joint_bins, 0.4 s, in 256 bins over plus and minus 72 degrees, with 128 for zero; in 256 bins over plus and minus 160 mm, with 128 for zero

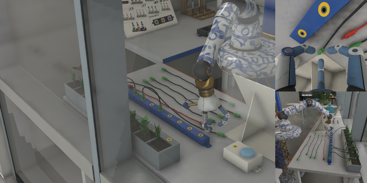R joints -31 61 -10 70 26 54 172, 558 291 41, -11 17 -98, -95 -32 5, 35, tips 0 -25 133, 23 13 132, -22 12 132. Torso joints 576. Base. Camera 1644 1354 1013, -50 -73 -47, -81 59 -5

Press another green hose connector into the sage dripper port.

121 130 120 137 142 121 118 55 128 130 128 127 127 128 130 127 128 128 128 128 128
